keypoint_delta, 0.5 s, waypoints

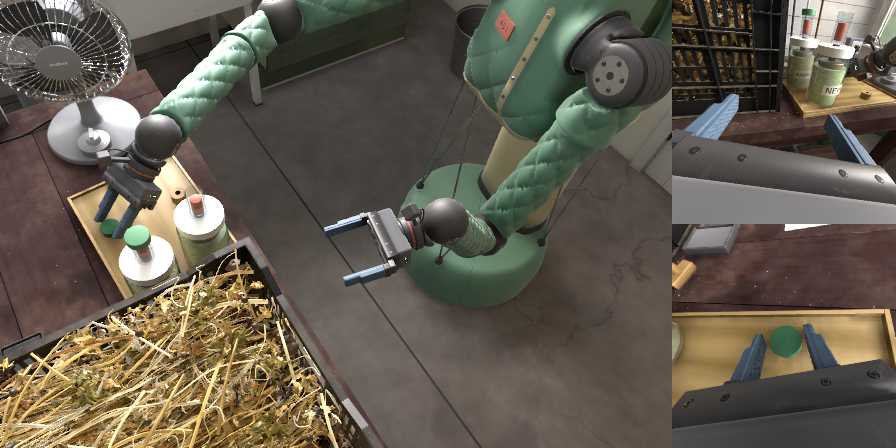R -399 961 639, -49 65 -58, -76 0 65, 49. L 63 875 533, -94 13 -31, -29 14 95, 110. Base. Camera 1771, 5 82 57, 100 -6 0

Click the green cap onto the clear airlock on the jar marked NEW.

R502484500483500514517500485 L500500500 B500500500
